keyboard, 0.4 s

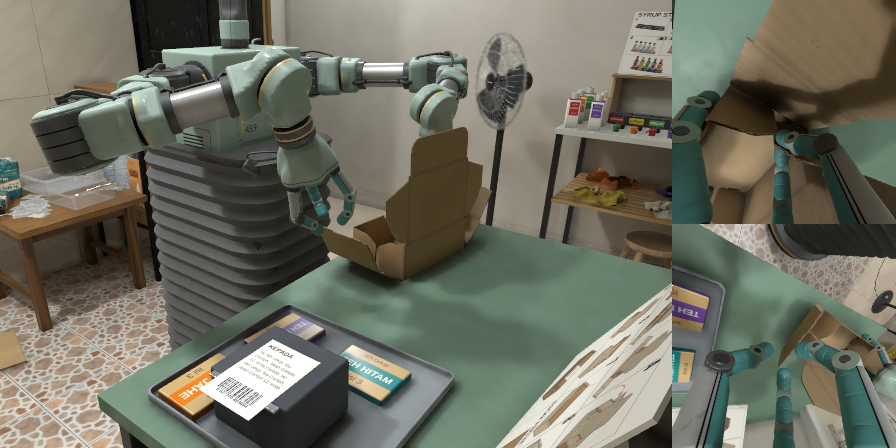R -13 309 783, 28 93 25, 62 -37 69, 30, tips 0 -23 147, 20 11 146, -20 11 147. L 227 409 1018, 13 98 -13, 92 -8 38, 50, tips 0 -2 142, 73 -40 144, -11 -10 140. Base. Camera 454, 0 38 93, 100 -1 0

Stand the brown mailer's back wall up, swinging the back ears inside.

L> z13 thumb 0 28 20 index 38 -22 -19
